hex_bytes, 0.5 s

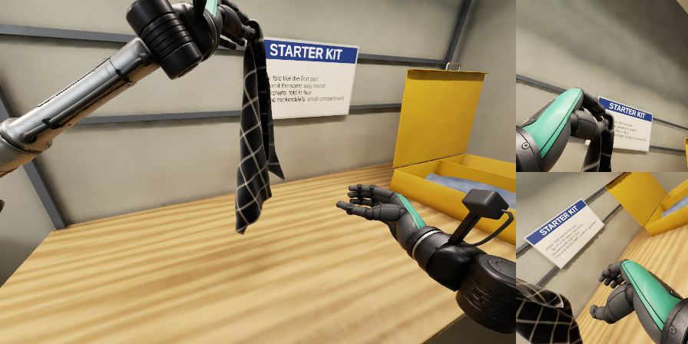R 196 210 355, -73 10 68, 68 -8 73, 50, tips 14 14 124, 21 79 125, 4 79 125, -13 80 121, -28 82 109. L -16 -116 453, 66 13 74, 47 70 -54, 0, tips 15 -42 123, 21 -57 125, 4 -57 125, -13 -53 121, -28 -55 109. Base. Head 5 14. Camera 1312, 0 38 92, 100 1 0

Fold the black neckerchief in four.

85B76A86378492090B7A38008008008008008008008008008008008008008008007E37D6845800800800FFA800800800800800800800800800800800800800800800800800800800800
